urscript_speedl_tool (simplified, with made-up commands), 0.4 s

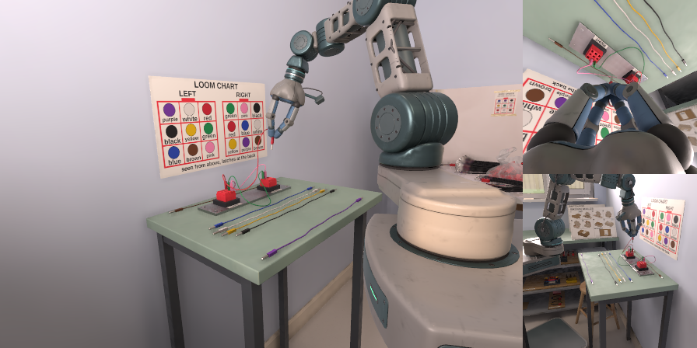R 42 61 885, -36 93 1, -69 -26 -68, 0, tips 0 -7 160, 8 0 160, 0 11 161, -12 0 161. Base. Camera 1120, -1 22 98, 100 4 0

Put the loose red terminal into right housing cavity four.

speedl(in_tool([-0.081, -0.037, 0.085, -0.02, 0.08, -0.18]), a=5)
rq_move(255)
set_thumb([0.000, 0.000, 0.000])
set_index([0.000, 0.000, 0.000])
set_middle([0.000, 0.000, 0.000])
set_ring([0.000, 0.000, 0.000])
set_base([0.000, 0.000, 0.000])
